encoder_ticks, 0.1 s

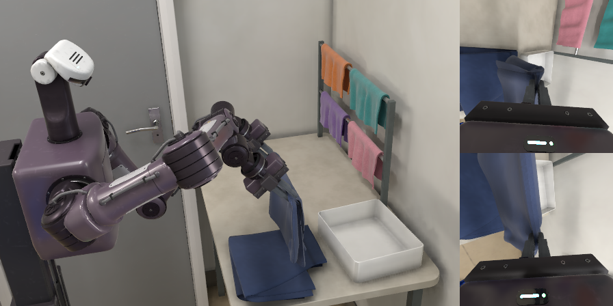R joints 121 18 -111 103 -69 -16 85, 587 -36 312, 67 -1 -75, 75 -2 67, 7. L joints 25 0 -7 117 -5 -101 -79, 592 174 311, 66 -1 -75, 75 -2 66, 7. Torso joints 760. Base. Camera 279 -1178 1081, 12 87 -47, 98 -17 -7
3424,2252,783,3217,1266,1871,3013,7,2337,2051,1967,3381,1991,901,1148,7,760,0,0,2048

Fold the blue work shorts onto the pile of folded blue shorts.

3418,2249,780,3194,1276,1870,2992,6,2349,2051,1969,3359,1990,915,1148,0,760,0,0,2048
